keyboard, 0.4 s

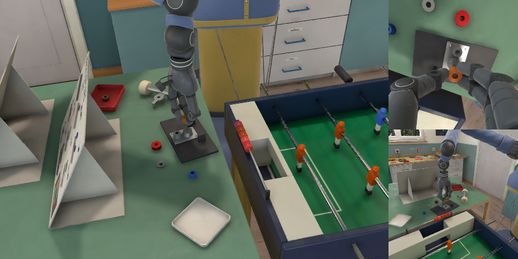R -71 728 946, -1 100 3, -52 -3 86, 12, tips 0 -18 176, 15 16 178, -15 19 178. Base. Camera 1576, -4 64 77, 100 6 0

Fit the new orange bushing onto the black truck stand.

> f10 x12
